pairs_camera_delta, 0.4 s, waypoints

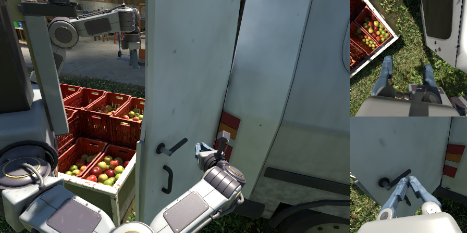R 83 100 639, -26 -33 91, 96 -6 26, 0. L -176 -227 847, -3 88 48, 41 45 -80, 63. Base. Camera 1562, 8 -87 -49

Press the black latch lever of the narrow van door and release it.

R: position x=-30 y=-31 z=+79 rotation rx=+0.4 ry=-4.4 rz=-2.5 grip=+1 | L: position x=+6 y=+33 z=+26 rotation rx=-2.3 ry=+16.1 rz=-5.2 grip=-57 | base forward=+0 left=+0 turn_left=+0.0
